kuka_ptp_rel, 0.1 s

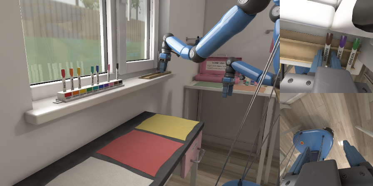R joints 10 -15 126 3 -111 -12, 333 -248 845, 1 5 -100, 6 -100 -5, 87. L joints -19 47 66 -6 -106 34, 681 36 1003, 16 5 -99, 30 -95 0, 23. Torso joints 686. Base. Camera -218 1093 1163, 71 -66 -23, -68 -73 0

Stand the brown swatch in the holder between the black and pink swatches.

L: PTP_REL {A1 0.01, A2 0.16, A3 -0.23, A4 0.03, A5 0.04, A6 0.00}
L: GRIP(20.2)
